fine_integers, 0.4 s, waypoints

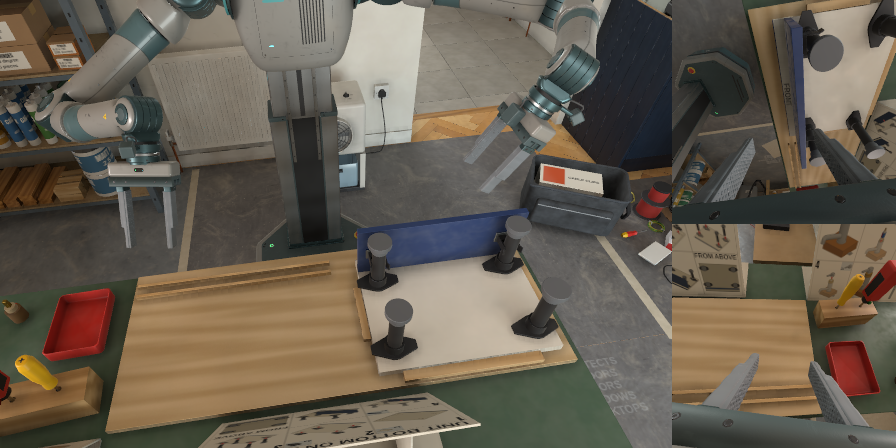R 580 -359 1076, 56 -10 -82, -17 -99 1, 76. L 537 356 1126, 1 -50 -86, 100 1 0, 90. Base. Camera 1227 -32 1749, -68 7 -73, 13 99 -3
58050,-35926,107628,29380,-2415,9104,7565,53664,35574,112611,19170,19289,-5159,8992,0,0,0

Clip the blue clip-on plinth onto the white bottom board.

done
